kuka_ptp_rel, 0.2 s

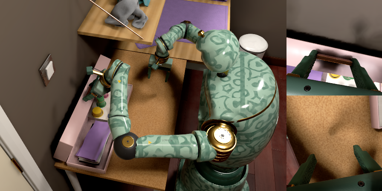R joints 80 53 -57 137 134 -131 35, 401 -199 102, 6 8 -99, 100 2 7, 78. L joints 108 22 -77 97 89 -110 106, 655 72 224, 68 1 -74, 1 -100 0, 70. Torso joints 191. Base. Camera 275 775 1113, 13 -63 -76, -98 -22 2

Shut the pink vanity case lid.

L: PTP_REL {A1 0.00, A2 1.50, A3 -1.29, A4 5.73, A5 -0.38, A6 -1.62, A7 5.02}
L: GRIP(66.1)
